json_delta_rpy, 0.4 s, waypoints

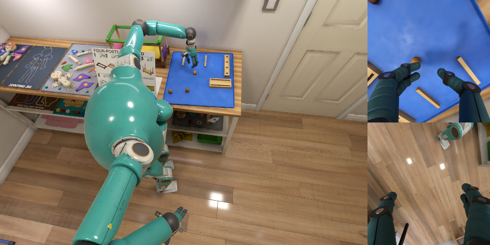R 112 -456 64, 1 1 -100, 64 77 1, 126, tips 0 -75 146, 12 74 147, -12 74 147. L 394 522 80, 0 0 -100, -45 89 0, 34, tips 0 26 145, 12 -24 147, -12 -25 147. Base. Camera 195 -501 1024, 5 51 -86, 98 -19 -5

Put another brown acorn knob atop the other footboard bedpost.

{"right": {"position": {"x": 0.1, "y": 0.0, "z": 0.0}, "index": {"index_x": 0.0, "index_y": -0.1, "index_z": 0.0}, "middle": {"middle_x": 0.0, "middle_y": -0.1, "middle_z": 0.0}}, "left": {"position": {"x": 16.6, "y": -32.6, "z": -14.5}, "rotation": {"roll": -0.4, "pitch": -0.3, "yaw": 1.0}, "thumb": {"thumb_x": 0.0, "thumb_y": 0.0, "thumb_z": 0.1}, "index": {"index_x": 0.0, "index_y": -1.1, "index_z": -0.7}, "middle": {"middle_x": 0.0, "middle_y": 0.5, "middle_z": -0.7}}, "base": {"forward": -0.1, "left": 0.0, "turn_left": 0.0}}
